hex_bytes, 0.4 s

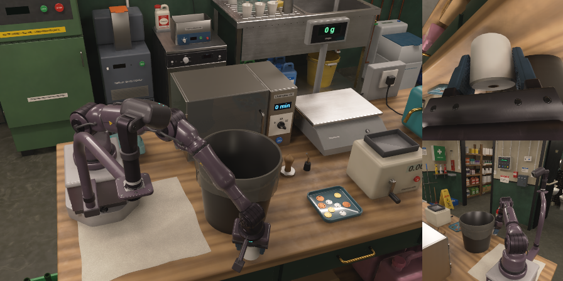R 120 884 774, 7 94 32, -98 0 21, 54. Camera 937, 1 57 82, 100 -1 0

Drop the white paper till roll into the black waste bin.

6EC7E038380B8AE806883
